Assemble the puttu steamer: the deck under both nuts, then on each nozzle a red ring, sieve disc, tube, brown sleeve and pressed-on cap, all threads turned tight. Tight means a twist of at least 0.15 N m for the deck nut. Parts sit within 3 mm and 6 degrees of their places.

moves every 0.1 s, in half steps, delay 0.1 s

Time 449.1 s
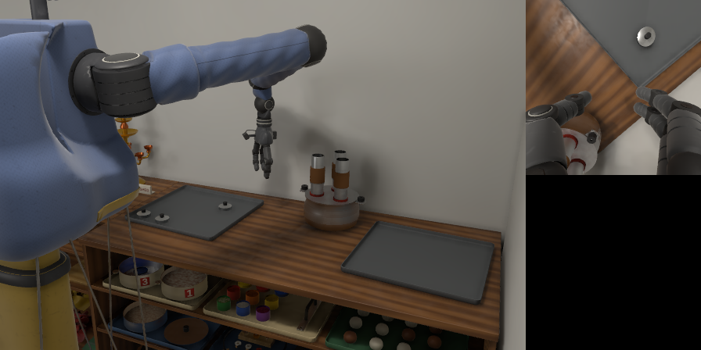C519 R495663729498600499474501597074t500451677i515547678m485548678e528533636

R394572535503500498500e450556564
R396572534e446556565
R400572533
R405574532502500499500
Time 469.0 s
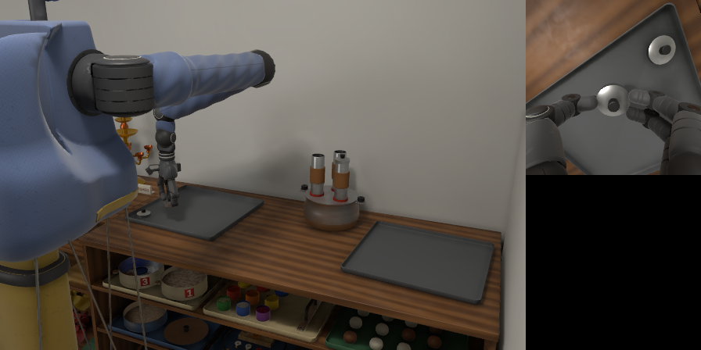C519 R415682711500600501457499590044t500465660i515532660m485531660e499548663

R609430507e570436446
R612438507499498498500e563440444
R615442508e564452441
R615450505e563462437
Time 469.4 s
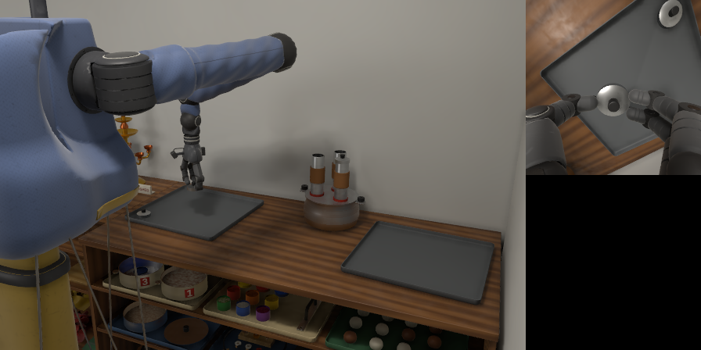C519 R440669713500600500456500590044t500465660i515532660m485531660e514536650

R619444510e555460440
R618452505499498498500e549470442
R619448507e545466443
R619450507499498498500e542466442
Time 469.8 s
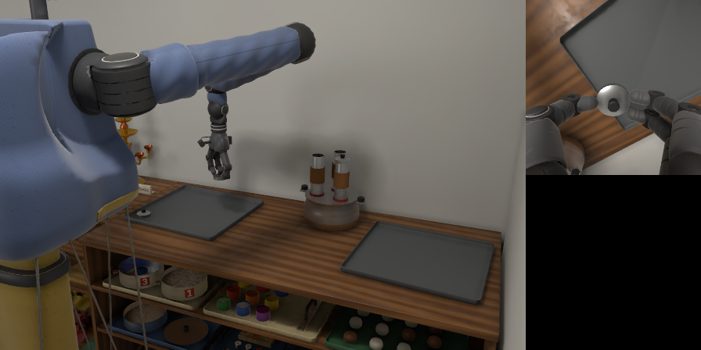C519 R469657715500600500455500589044t500465660i515532660m485531660e526527637

R619450507e537472446
R618450505499498498500e532474449
R618450505e529474452
R616450507500498497500e522474459
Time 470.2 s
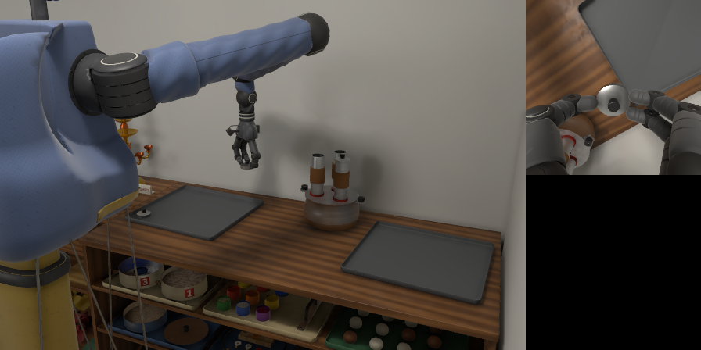C519 R492648717500600500454500589044t500465660i515532660m485531660e534521625

R618450508e518478464
R618450508499498498500e515482469
R619450507e511484475
R618450505e506482481
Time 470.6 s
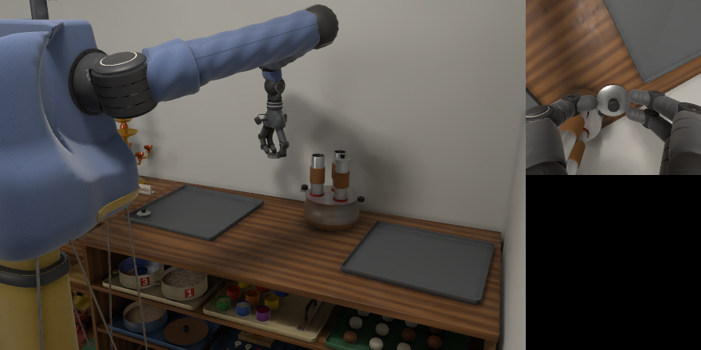C519 R521637719499600500453500588044t500465660i515532660m485531660e537515617

R618450505500498497500e503486488
R619452507e499488496
R621456506e494488505
R620460509
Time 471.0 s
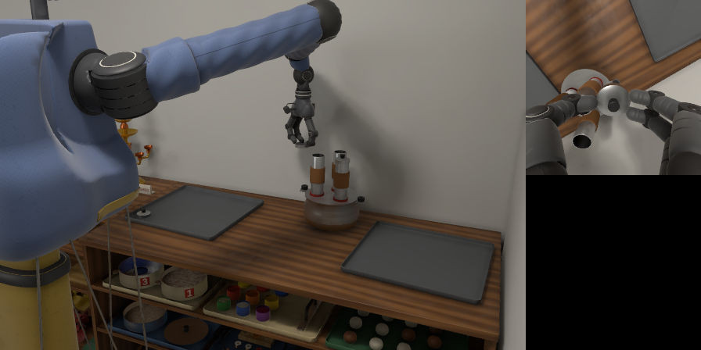C519 R548628720500600500452500588044t500465660i515532660m485531660e538511615

R622466507500498497500
R615482505
R605496505
R581516505
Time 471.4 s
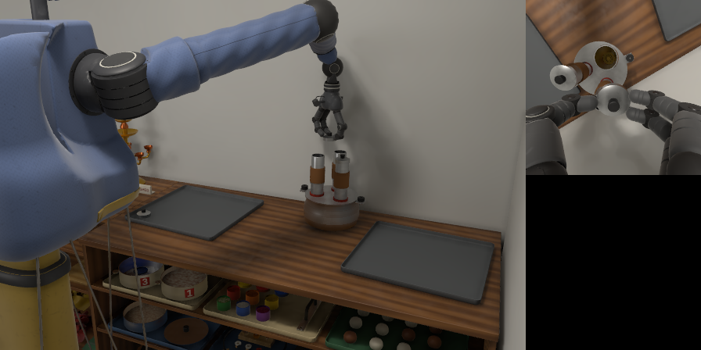C519 R572625722499600500451500587044t500465660i515532660m485531660e535513620

R554532503e485538541
R526540501e489536533
R507536500e494532522
R499522498
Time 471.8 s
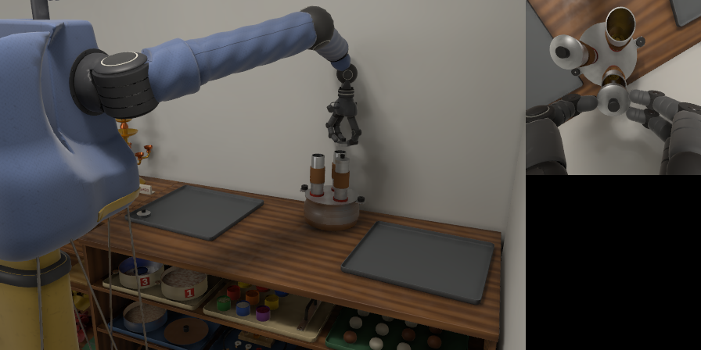C519 R578633723500600500451500587044t500465660i515532660m485531660e534519624

hold
hold
Rt500515495i500485494m500486495
hold
